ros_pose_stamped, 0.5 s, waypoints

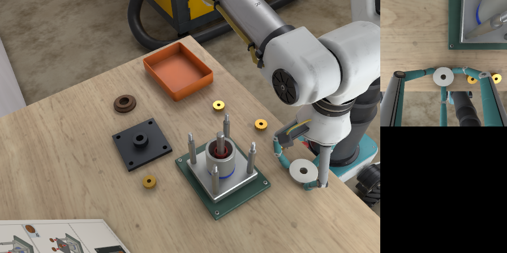R 426 182 11, 0 0 -100, -49 -87 0, 52, tips 0 -33 199, 28 16 199, -28 16 199. Camera 750 373 594, -26 -56 -79, -86 51 -8
pose: {position: {x: 0.4258, y: 0.1822, z: 0.0113}, orientation: {x: 0.967, y: -0.254, z: -0.001, w: 0.002}}
gripper: {position: 0.0524}
thumb: {thumb_x: 0.0000, thumb_y: -0.0331, thumb_z: 0.1989}
index: {index_x: 0.0280, index_y: 0.0161, index_z: 0.1989}
middle: {middle_x: -0.0282, middle_y: 0.0160, middle_z: 0.1989}

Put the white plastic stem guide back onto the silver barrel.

pose: {position: {x: 0.4298, y: 0.1802, z: 0.0528}, orientation: {x: 0.967, y: -0.254, z: -0.001, w: 0.001}}
gripper: {position: 0.0364}
thumb: {thumb_x: 0.0000, thumb_y: -0.0221, thumb_z: 0.1962}
index: {index_x: 0.0149, index_y: 0.0087, index_z: 0.1956}
middle: {middle_x: -0.0148, middle_y: 0.0088, middle_z: 0.1956}
